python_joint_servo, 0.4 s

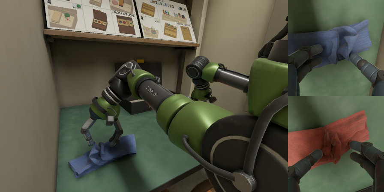R joints -19 3 99 -30 -112 -71, 468 -118 68, 7 17 -98, 13 98 17, 48, tips 0 -33 145, 12 32 146, -12 33 146. L joints -1 -2 102 -47 -90 -103, 468 314 68, 3 14 -99, 18 97 14, 48, tips 0 33 145, 12 -32 146, -12 -32 147. Torso joints 694. Base. Camera 76 388 355, 82 -48 -31, -49 -87 4
right.servo_j([-0.340, 0.059, 1.730, -0.523, -1.957, -1.235])
right.gripper.move(0.048)
right.move_thumb(0.000, -0.033, 0.145)
right.move_index(0.012, 0.032, 0.146)
right.move_middle(-0.012, 0.033, 0.146)
left.servo_j([-0.021, -0.039, 1.777, -0.826, -1.562, -1.796])
left.gripper.move(0.048)
left.move_thumb(0.000, 0.033, 0.145)
left.move_index(0.012, -0.032, 0.146)
left.move_middle(-0.012, -0.032, 0.147)
torso.move(0.694)
base.move(0.000, 0.000, 0.000)

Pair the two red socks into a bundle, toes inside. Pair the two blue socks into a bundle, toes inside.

right.servo_j([-0.097, 0.041, 1.783, -0.511, -1.924, -1.449])
right.gripper.move(0.044)
right.move_thumb(0.000, -0.032, 0.145)
right.move_index(0.012, 0.031, 0.146)
right.move_middle(-0.012, 0.029, 0.146)
left.servo_j([-0.282, 0.004, 1.746, -0.911, -1.762, -1.648])
left.gripper.move(0.044)
left.move_thumb(0.000, 0.032, 0.145)
left.move_index(0.012, -0.032, 0.147)
left.move_middle(-0.012, -0.031, 0.147)
